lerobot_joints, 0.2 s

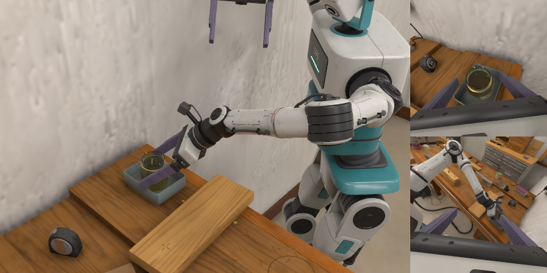R joints 155 26 -120 100 -9 46 -39, 379 78 1299, 11 74 -66, 99 -10 6, 128. L joints -58 132 43 112 -133 36 79, 614 227 1002, 74 -15 -66, -21 -98 -1, 123. Torso joints 379. Camera 500 1194 1810, -2 -81 -59, -100 3 0
{"right_j1.pos": 155.2, "right_j2.pos": 26.0, "right_j3.pos": -120.2, "right_j4.pos": 100.5, "right_j5.pos": -9.0, "right_j6.pos": 45.6, "right_j7.pos": -38.7, "right_grip.pos": 100, "left_j1.pos": -57.8, "left_j2.pos": 131.7, "left_j3.pos": 42.8, "left_j4.pos": 111.7, "left_j5.pos": -133.3, "left_j6.pos": 35.6, "left_j7.pos": 79.0, "left_grip.pos": 96, "t1.pos": 378.7}

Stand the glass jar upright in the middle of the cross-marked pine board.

{"right_j1.pos": 155.2, "right_j2.pos": 26.0, "right_j3.pos": -120.2, "right_j4.pos": 100.5, "right_j5.pos": -9.0, "right_j6.pos": 45.6, "right_j7.pos": -38.7, "right_grip.pos": 100, "left_j1.pos": -58.1, "left_j2.pos": 131.7, "left_j3.pos": 42.9, "left_j4.pos": 111.4, "left_j5.pos": -133.5, "left_j6.pos": 35.4, "left_j7.pos": 79.1, "left_grip.pos": 76, "t1.pos": 378.7}
